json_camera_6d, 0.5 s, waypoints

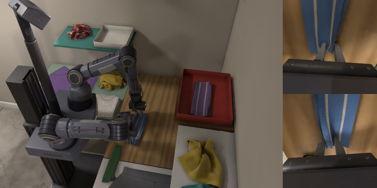R -70 299 1686, 11 72 68, 97 5 -22, 25. L -16 145 1841, 11 73 68, -96 -10 26, 22. Base. Camera 2154, -2 -71 -70
{"right": {"position": [-0.070, 0.299, 1.686], "rotation": [0.193, -0.687, 0.701, 0.975, 0.054, -0.216], "gripper": 0.025}, "left": {"position": [-0.016, 0.145, 1.841], "rotation": [-0.255, 0.681, -0.686, -0.961, -0.098, 0.260], "gripper": 0.022}, "base": [0.000, 0.000, 0.000]}

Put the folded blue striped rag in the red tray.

{"right": {"position": [-0.067, 0.301, 1.686], "rotation": [0.194, -0.687, 0.700, 0.974, 0.047, -0.224], "gripper": 0.019}, "left": {"position": [-0.012, 0.146, 1.842], "rotation": [-0.255, 0.679, -0.688, -0.960, -0.092, 0.265], "gripper": 0.019}, "base": [0.000, 0.000, 0.000]}
